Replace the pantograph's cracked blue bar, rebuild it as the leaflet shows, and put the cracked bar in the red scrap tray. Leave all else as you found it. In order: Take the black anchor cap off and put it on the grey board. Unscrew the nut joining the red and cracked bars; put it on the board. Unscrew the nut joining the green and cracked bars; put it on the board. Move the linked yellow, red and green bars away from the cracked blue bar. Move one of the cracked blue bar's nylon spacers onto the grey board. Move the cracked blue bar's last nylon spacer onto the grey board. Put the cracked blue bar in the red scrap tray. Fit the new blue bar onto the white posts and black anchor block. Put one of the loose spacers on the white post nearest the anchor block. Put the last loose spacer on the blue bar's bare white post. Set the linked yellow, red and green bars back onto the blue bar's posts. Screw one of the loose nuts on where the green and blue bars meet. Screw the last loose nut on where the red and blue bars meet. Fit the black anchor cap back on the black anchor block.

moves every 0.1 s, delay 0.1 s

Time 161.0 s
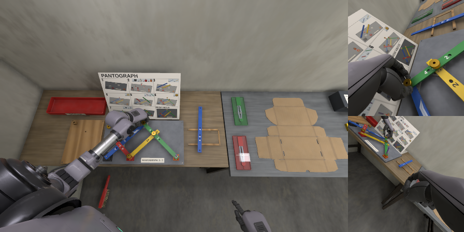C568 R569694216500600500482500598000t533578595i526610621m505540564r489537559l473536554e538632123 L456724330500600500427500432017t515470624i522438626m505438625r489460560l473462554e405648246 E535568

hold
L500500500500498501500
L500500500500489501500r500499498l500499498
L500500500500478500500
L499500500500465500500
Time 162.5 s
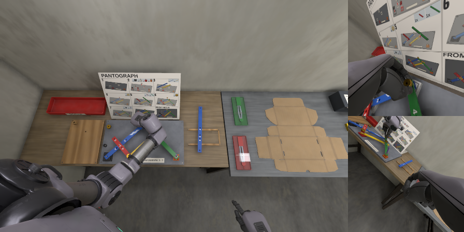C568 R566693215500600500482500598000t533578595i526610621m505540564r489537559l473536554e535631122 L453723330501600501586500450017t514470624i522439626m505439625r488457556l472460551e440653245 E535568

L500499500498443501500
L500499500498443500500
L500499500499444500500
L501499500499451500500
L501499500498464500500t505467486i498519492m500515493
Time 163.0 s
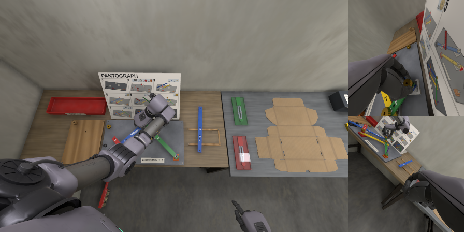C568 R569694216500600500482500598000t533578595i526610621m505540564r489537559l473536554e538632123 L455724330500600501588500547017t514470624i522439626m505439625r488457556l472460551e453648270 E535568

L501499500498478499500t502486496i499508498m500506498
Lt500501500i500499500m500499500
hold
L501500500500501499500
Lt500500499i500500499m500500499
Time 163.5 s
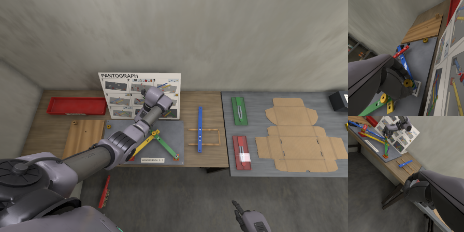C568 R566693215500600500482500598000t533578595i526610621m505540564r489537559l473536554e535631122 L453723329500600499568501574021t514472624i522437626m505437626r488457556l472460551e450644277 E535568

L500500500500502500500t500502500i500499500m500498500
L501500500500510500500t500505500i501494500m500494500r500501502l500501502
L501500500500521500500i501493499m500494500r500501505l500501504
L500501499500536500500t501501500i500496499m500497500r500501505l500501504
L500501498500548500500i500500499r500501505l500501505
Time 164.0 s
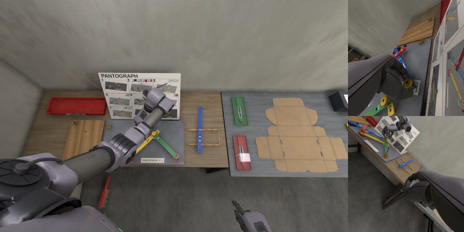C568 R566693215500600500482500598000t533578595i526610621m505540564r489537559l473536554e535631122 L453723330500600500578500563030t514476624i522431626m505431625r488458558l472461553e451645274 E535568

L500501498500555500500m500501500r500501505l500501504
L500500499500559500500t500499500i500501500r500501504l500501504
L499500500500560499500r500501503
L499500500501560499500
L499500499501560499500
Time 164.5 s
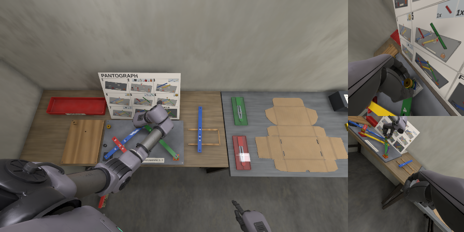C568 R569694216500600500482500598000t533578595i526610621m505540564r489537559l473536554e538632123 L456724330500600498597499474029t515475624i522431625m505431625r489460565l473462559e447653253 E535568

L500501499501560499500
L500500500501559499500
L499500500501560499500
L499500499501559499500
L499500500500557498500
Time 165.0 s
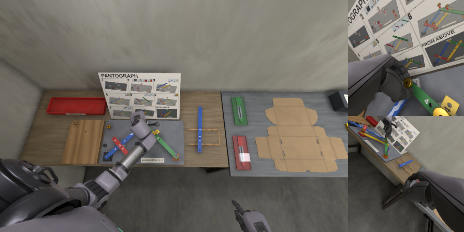C568 R569694216500600500482500598000t533578595i526610621m505540564r489537559l473536554e538632123 L456724330499600499515499401029t515475624i522431625m505431625r489460566l473462560e424653235 E535568

L500499501500554498500
L500498501500552498500
L500499500500552498500
L500499500500553498500
L500499501499554499500
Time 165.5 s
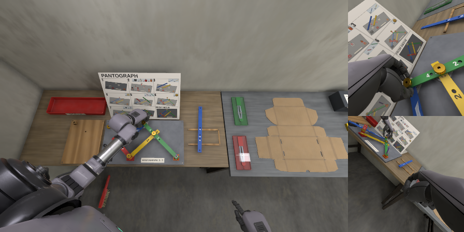C568 R566693215500600500482500598000t533578595i526610621m505540564r489537559l473536554e535631122 L453723329499600500436499423029t515475624i522431625m505431625r489460566l473462560e405648242 E535568

L501498501499557499500
L501498501499559498500
L500498501498559498500
L500499501498559499500i500501500
L501498501498559499500
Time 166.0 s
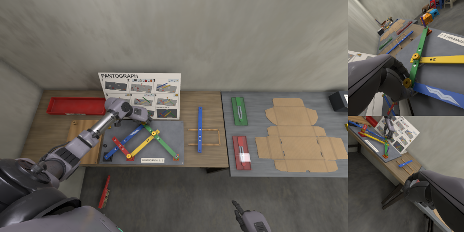C568 R566693215500600500482500598000t533578595i526610621m505540564r489537559l473536554e535631122 L452723329499600501401499512029t515475624i522431625m505431625r489460566l473462560e403644265 E535568

L501498501499559499500
L501499500499559500500
L501499500499559500500
L502499500498559501500
L501498500499556501500
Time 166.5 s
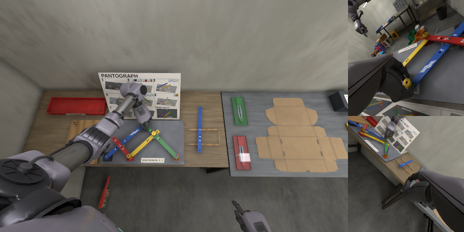C568 R566693215500600500482500598000t533578595i526610621m505540564r489537559l473536554e535631122 L453723329501600501460499592029t515475624i522432625m505431625r489460566l473462560e429643282 E535568

L501498500499546501500
L500499499499533501500t500499500i500501500m500502500
L500500500500518501500t500496500i500504500m500505500
L501500500500506501500m500505500
Lt500496500i500504500m500505500
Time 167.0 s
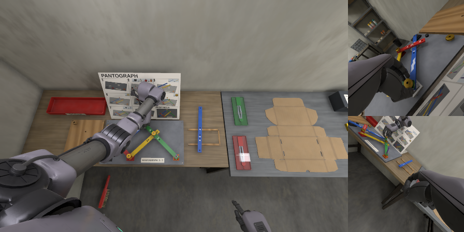C568 R569694216500600500482500598000t533578595i526610621m505540564r489537559l473536554e538632123 L456724330501600499529500596026t515474624i522433625m505434625r489460566l473462560e448643284 E535568

Lt500501500i500505500m500505500
Lt500501500i500501500m500501500
Lt501484496i499507498m500507497r500500498l500500499
Lt503469488i499513495m500512493r500500497l500500497
Lt505462483i499518493m500517491r500500497
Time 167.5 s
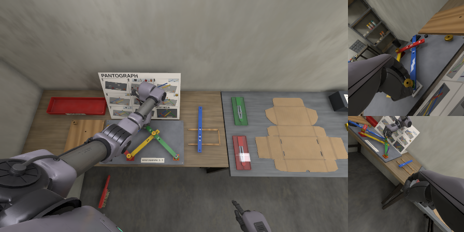C568 R566693215500600500482500598000t533578595i526610621m505540564r489537559l473536554e535631122 L453723329500600499530501595019t515471624i522436625m505438625r489460565l473462559e446641283 E535568

Lt505464483r500500497l500500498
Li498520492m500518491r500500497l500500498
Lr500500497l500500498
Lr500500497l500500498
L500499500500497500500
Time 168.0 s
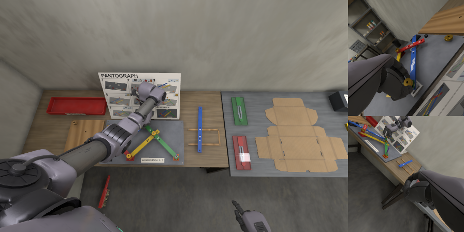C568 R569694216500600500482500598000t533578595i526610621m505540564r489537559l473536554e538632123 L455724330500600499530501595017t515469624i522436625m505438625r489460560l473462555e449643284 E535568

L499500500500488500500t504467485i499518493m500517492r500499497l500499498
L499500500500475500500t504469487m500516493l500499498
L499500500500460500500i499517494l500499498
L499500500500448500500t505470487r500499499l500499498
L499500499500442500500t505470488m500515493
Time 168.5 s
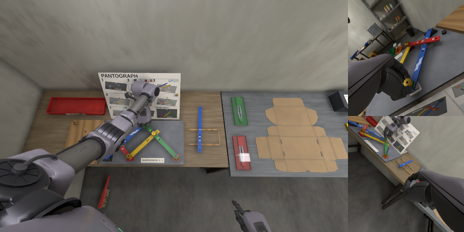C568 R569694216500600500482500598000t533578595i526610621m505540564r489537559l473536554e538632123 L455724330500600500478500598017t514469624i522437625m505438625r488459557l472461552e438643285 E535568

L499500499500440500500
L500500499500441500500t505471488i499516494r500499499l500499499
L500500499500440500500
L500500499501441500500
L500500499501440499500
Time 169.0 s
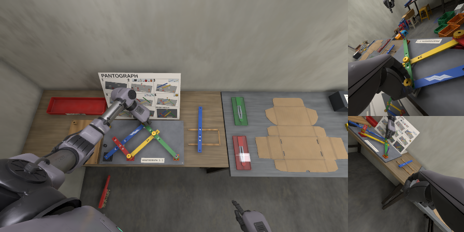C568 R566693215500600500482500598000t533578595i526610621m505540564r489537559l473536554e535631122 L453723329498600499409499540017t515469624i522437625m505438625r488457556l472460551e413644274 E535568

L500501498501439499500
L500501499501441500500
L500501499501442500500
L500501499501444500500
L500500499502446501500
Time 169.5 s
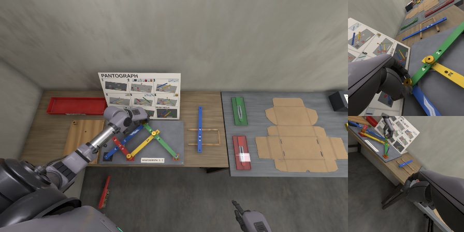C568 R566693215500600500482500598000t533578595i526610621m505540564r489537559l473536554e535631122 L453723329500600498419499442017t515469624i522437625m505439625r488457555l472459550e400645251 E535568

L501500499502448501500
L501501499501448501500
L500500500501446501500
L501500500501444502500
L501500500501442502500
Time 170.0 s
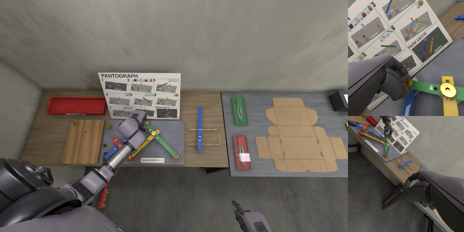C568 R566693215500600500482500598000t533578595i526610621m505540564r489537559l473536554e535631122 L453722329501600499499499400017t515469624i522437625m505439625r488457555l472459550e416651235 E535568

L501500500501441502500
L500500500500441502500
L500500501500441501500
L500500501500439501500
L501500500500440502500
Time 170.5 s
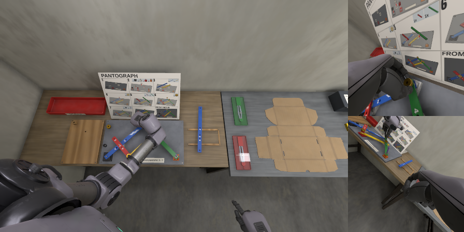C568 R569694216500600500482500598000t533578595i526610621m505540564r489537559l473536554e538632123 L455724330501600500586499448017t515470624i522437625m505439625r488457555l472459550e440654244 E535568

L501500501499441502500
L500499501499441501500
L500499501499441501500
L500499500499447501500
L500499501499457501500
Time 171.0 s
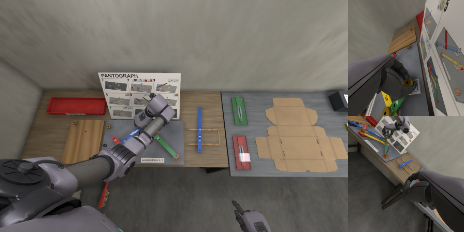C568 R569694216500600500482500598000t533578595i526610621m505540564r489537559l473536554e538632123 L455724330500600501588500547017t515469624i522437625m505439625r488457555l472459550e453649268 E535568

L500499500499472500500t502483495i499509498m500508497
L500499500499487500500t500498500i500501500m500501500
Lt500501500i500499500m500499500
hold
L500500500500506500500t500500499
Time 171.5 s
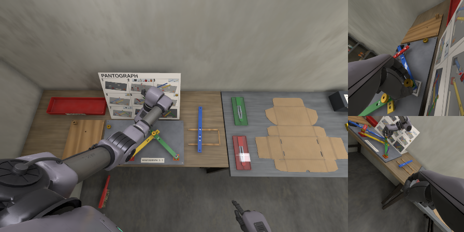C568 R566693215500600500482500598000t533578595i526610621m505540564r489537559l473536554e535631122 L453722329500600500568501574021t514472624i522435625m505437626r488457555l472459550e450644277 E535568

L500500500500516500500i500499500m500499500
L500501500500530499500t500503500i500496500m500496500
L500501500500545499500t501504500
L500501499500554500500m500497499
L500501498500559500500t500501500i500500499r500501504l500502503
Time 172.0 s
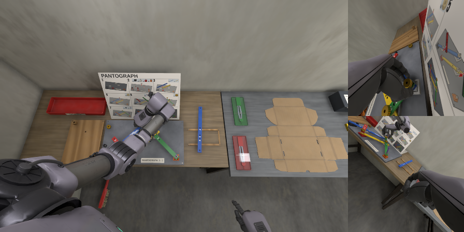C568 R569694216500600500482500598000t533578595i526610621m505540564r489537559l473536554e538632123 L455724330500600499597500522029t515476624i522431625m505433625r488457555l472459550e452650265 E535568

L500500499501558500500i500501500m500499500r500501505l501503505
L500500500501560500500r500501506l501502506
L500500499501559499500r500501505l500501505
L500500499500558499500r500501505l500500504
L499500500501559499500r500501504
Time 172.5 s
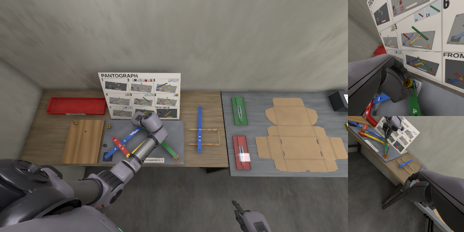C568 R569694216500600500482500598000t533578595i526610621m505540564r489537559l473536554e538632123 L456724330500600499576499435029t515475624i522432625m505432625r489459563l473462557e442654245 E535568

L499500500501559499500
L499500500500558499500
L500500500500556498500
L500500501500554498500
L500499500500553498500
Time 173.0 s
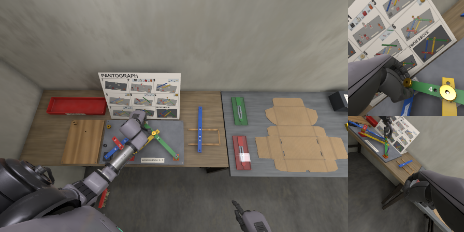C568 R566693215500600500482500598000t533578595i526610621m505540564r489537559l473536554e535631122 L453723329499600499484499401029t515475624i522432625m505432625r489460566l473462559e419651235 E535568

L500499500500552498500
L500499500500552498500
L500499501499554498500
L500499501499556498500
L501498501499559498500
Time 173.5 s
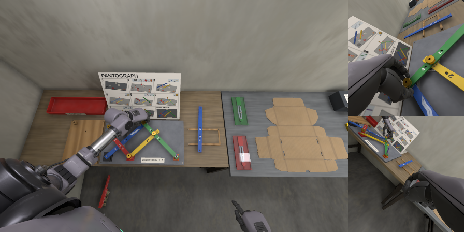C568 R566693215500600500482500598000t533578595i526610621m505540564r489537559l473536554e535631122 L453723329498600500411499454029t515475624i522432625m505432625r489460566l473462559e401646248 E535568

L501498500498559499500
L501498501498559499500
L501498501498560499500
L501499501498559499500
L501499500498559499500
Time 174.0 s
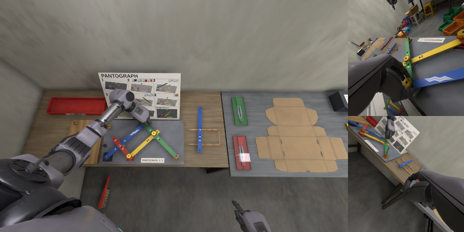C568 R566693215500600500482500598000t533578595i526610621m505540564r489537559l473536554e535631122 L452723329499600501415499553029t515475624i522432625m505432625r489460566l473462559e410644272 E535568

L502498500498559500500
L501498500499560501500
L502499500499558501500
L501499500499549501500
L502499500499539501500i500501500
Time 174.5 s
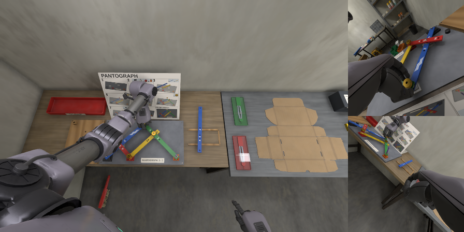C568 R569694216500600500482500598000t533578595i526610621m505540564r489537559l473536554e538632123 L455724330501600500501500600029t515475624i522432625m505432625r489460566l473462559e440643285 E535568

L501499500499524501500t500497500i500504500m500504500
Lt500496500i500505500m500505500
L500499500500502501500i500505500m500505500
Lt500497500i500501500m500505500
L500500500t500501500m500505500
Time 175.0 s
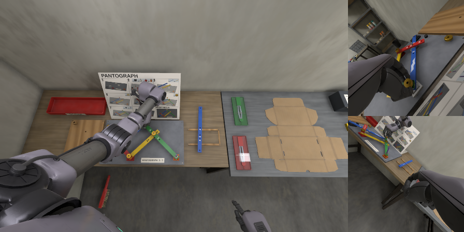C568 R566693215500600500482500598000t533578595i526610621m505540564r489537559l473536554e535631122 L453722329500600499530501595022t515473624i522436626m505437625r489460566l473462559e446641283 E535568

Lt500499500i500503500m500501500
Lt501487496i499509497m500505497r500500498l500500499
Lt502478493i499513496m500509495r500500497l500500497
hold
Lt502479493i499512496m500509496r500500497l500500498
Lr500500497l500500498
Lt503478493i499513496m500510496l500500498
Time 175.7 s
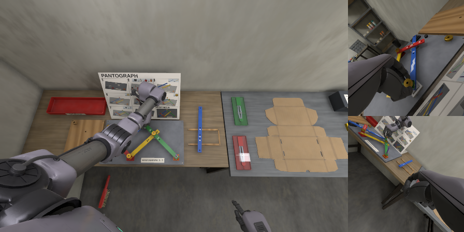C568 R566693215500600500482500598000t533578595i526610621m505540564r489537559l473536554e535631122 L453723329500600499530501595018t515471624i522437625m505439625r489460563l473462556e446641283 E535568

Lr500500497l500500498
L500500500500492500500t503477492l500499498
L500500500500480500500t503476492i499514495m500511495r500499497l500499498
L499500500500465500500l500499498
L499500500501453500500t503475491i499515495m500512495r500499498l500499498
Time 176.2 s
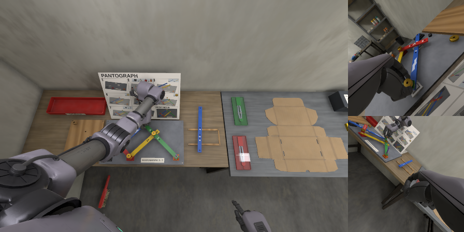C568 R569694216500600500482500598000t533578595i526610621m505540564r489537559l473536554e538632123 L455724330500600499517501599017t514470624i522437625m505439625r488459558l473461553e446642285 E535568

L499500500500444500500t504472489i499516494m500513494r500499499
L499500500500442500500i499517494r500499499l500499499
L499500500500440500500r500499499
L499500499500440500500t505472489m500514494
L499500499500441499500
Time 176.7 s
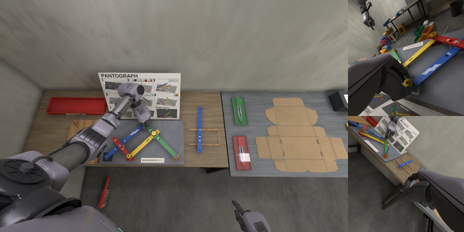C568 R569694216500600500482500598000t533578595i526610621m505540564r489537559l473536554e538632123 L455724330499600500430499572017t514470624i522437625m505439625r488458556l472460551e423645279 E535568

L500500499501440499500
L500501499501440500500
L500501499501440500500
L500501499501441500500
L499501499501444500500
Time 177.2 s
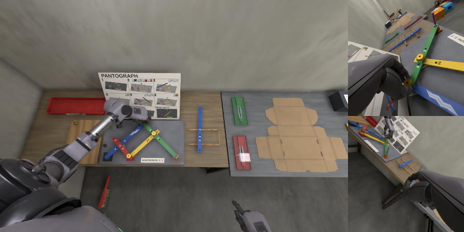C568 R566693215500600500482500598000t533578595i526610621m505540564r489537559l473536554e535631122 L453722329499600499403499475017t514470624i522438625m505439625r488457556l472460551e400644258 E535568

L500501499501446501500
L500501499501447501500
L500500499502448501500
L500501499501447501500
L500501499501445502500
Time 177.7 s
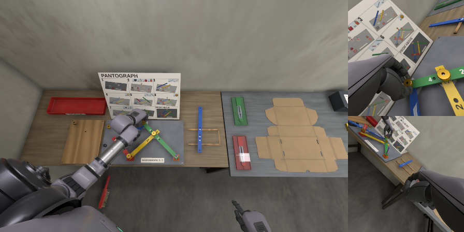C568 R569694216500600500482500598000t533578595i526610621m505540564r489537559l473536554e538632123 L455723330501600498463499407017t514470624i522438625m505439625r488457556l472460551e413650238 E535568

L500500499501443502500
L500500499501442502500
L501500500500440501500
L501500500500440501500
L501500500500440502500
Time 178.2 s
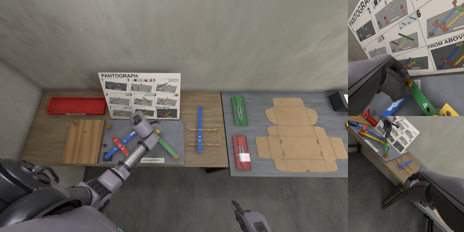C568 R569694216500600500482500598000t533578595i526610621m505540564r489537559l473536554e538632123 L455723330501600499558499419017t514470624i522438625m505439625r488457556l472460551e435654239 E535568

L501500500499441502500
L501500500499441501500
L500500500499441501500
L500500500499441501500
L500499500499443501500
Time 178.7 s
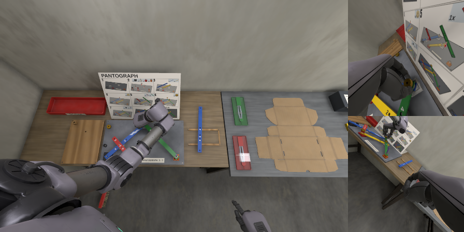C568 R566693215500600500482500598000t533578595i526610621m505540564r489537559l473536554e535631122 L453722329501600500598499521017t514470624i522438625m505439625r488457556l472460551e449648265 E535568

L501499500499454501500
L501499500499466500500t504478492i499512496m500510495
L500500500499481500500t501492498i500504499m500504499
Lt500501500i500499500m500499500
hold
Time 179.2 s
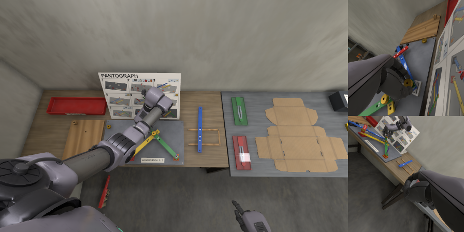C568 R566693215500600500482500598000t533578595i526610621m505540564r489537559l473536554e535631122 L453722329500600500568500573018t514471624i522437626m505439625r488457556l472460551e450644276 E535568

L500500500500503500500
L500500500500512500500t500501500i500499500m500499500
L500500500500524500500t500502500i500497500m500497500
L500501500500539499500t501504500i500495500m500494500r500501503l500501502
L501501500500551499500t501503500i500497499m500494499r500502506l501502505
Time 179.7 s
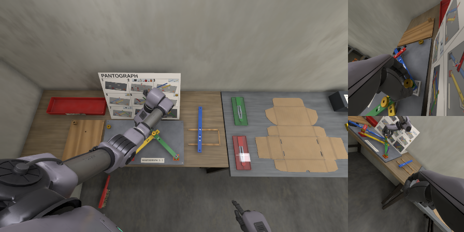C568 R569694216500600500482500598000t533578595i526610621m505540564r489537559l473536554e538632123 L455723330500600500579500562023t514473624i522434626m505436626r488457556l472460551e453646275 E535568

L500501499500557500500t501501500i500499500m500497500r500503507l501502506
L500500498501558500500r500501506l500501505
L500500499501559500500t500499500m500501500r500500504l500500504
L500500499501559500500m500501500r500500503
L500500499500559499500
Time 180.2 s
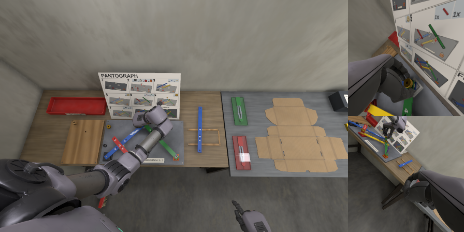C568 R569694216500600500482500598000t533578595i526610621m505540564r489537559l473536554e538632123 L456723330500600499595500469029t515475624i522432626m505431625r489460564l473462558e447653252 E535568

L499500500500559499500
L499500500501560499500
L499500500501560499500
L500500500501558498500
L500500500500556498500
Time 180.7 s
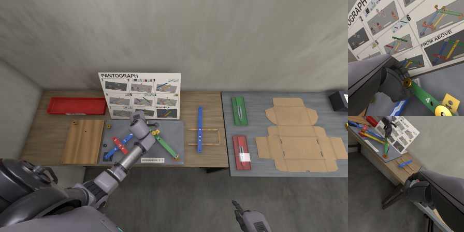C568 R566693215500600500482500598000t533578595i526610621m505540564r489537559l473536554e535631122 L453722329499600498522499402029t515475624i522432626m505432625r489460566l473462559e425652235 E535568

L499500500500554498500
L500499500500553498500
L500499501500552498500
L500499501499554499500
L500499501499554499500
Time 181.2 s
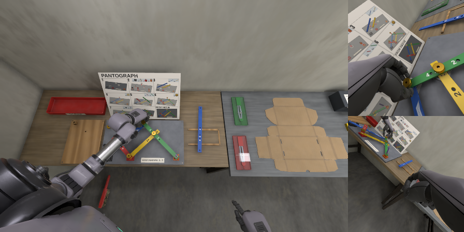C568 R566693215500600500482500598000t533578595i526610621m505540564r489537559l473536554e535631122 L453723329499600500433499426029t515475624i522432626m505432625r489460566l473462559e404647243 E535568

L501498500499557498500
L501498500499559498500
L501498501498560498500
L501498501498560499500
L501498501498560499500
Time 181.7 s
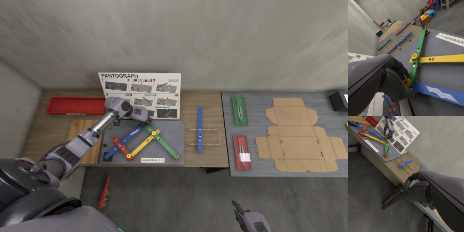C568 R566693215500600500482500598000t533578595i526610621m505540564r489537559l473536554e535631122 L452723329499600501401499516029t515475624i522432626m505432625r489460566l473462559e404643266 E535568

L500499500498560499500
L501499500498559500500
L502498500499559500500
L502498500499558501500
L501499500499554501500
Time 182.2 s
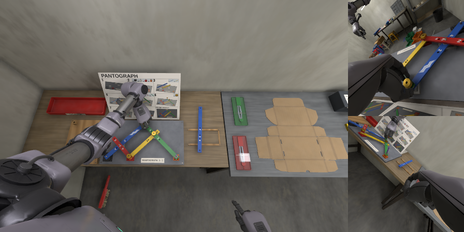C568 R566693215500600500482500598000t533578595i526610621m505540564r489537559l473536554e535631122 L452723329501600501464500593029t515475624i522432626m505432625r489460566l473462559e430643283 E535568

L501499500499544501500
L501499500499530501500t500498500i500504500m500503500
L500499499500515501500t500496500i499506500m500505500
L500500500500505501500i499506499m500505500
L499500500t500496500i500502499m500505500
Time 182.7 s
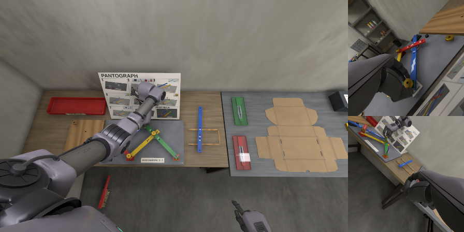C568 R569694216500600500482500598000t533578595i526610621m505540564r489537559l473536554e538632123 L455723330501600499529500596024t515473624i522435626m505434625r489460566l473462559e448643284 E535568

Lt500501500m500505500
Lt501498499i500502499m500501499
Lt502486496i499508498m500506497r500499498l500500499
Lt502477493i499512497m500509495r500500497l500500497
Lr500500497
Lm500509496r500500497l500500498
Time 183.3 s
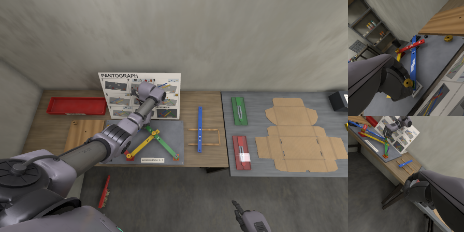C568 R569694216500600500482500598000t533578595i526610621m505540564r489537559l473536554e538632123 L455723330500600499530501595018t515471624i522437625m505438625r489460564l473462558e448643284 E535568

Li499512496r500500497l500500498
Lr500500497l500500498
Lr500500497l500500498
L500500500500495500500
L500500500500485500500t503479493m500510496r500499497l500499498
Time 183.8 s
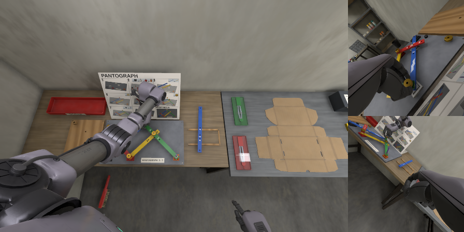C568 R566693215500600500482500598000t533578595i526610621m505540564r489537559l473536554e535631122 L453722329500600499530501595018t514471624i522437625m505438625r489460559l473462555e446642283 E535568

L500500501500472500500
L500500500500457500500t504478492i499512496l500499498
L499500500500447500500t504475491i499514495m500512495r500499499l500499498
L499500500500442500500t504472489i499515494m500513494r500498499
L499500500500440500500i499516494m500514494l500499499
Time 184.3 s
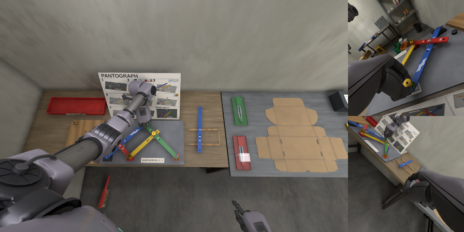C568 R569694216500600500482500598000t533578595i526610621m505540564r489537559l473536554e538632123 L455724330499600500474500597017t514470624i522437625m505438625r488459556l472461552e437643285 E535568

L499500499501441500500t504472489
L499500499501441500500
L500500499501441499500
L500500500501440499500
L499501499501439500500
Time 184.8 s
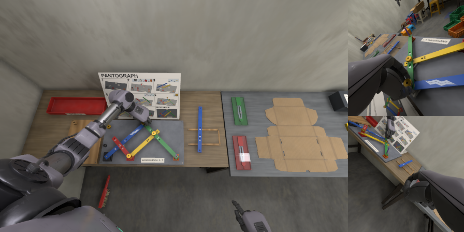C568 R569694216500600500482500598000t533578595i526610621m505540564r489537559l473536554e538632123 L455723330499600499404499526017t514470624i522438625m505439625r488457556l472460551e409645270 E535568

L500501499501440500500
L500501499501443500500
L499501499501445500500
L499501500501447501500
L500501499501448501500t506471489
